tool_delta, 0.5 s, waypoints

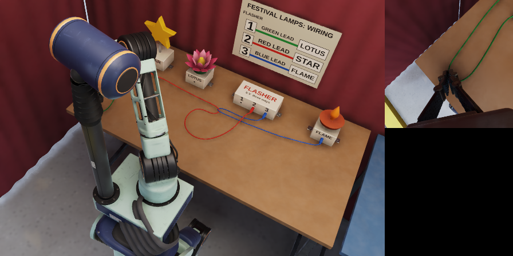R -338 1244 1088, -18 95 27, 84 1 54, 3. Base. Camera 1273, 5 78 62, 100 -7 0

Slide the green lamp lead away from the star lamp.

R500500500500500500523 B500500500
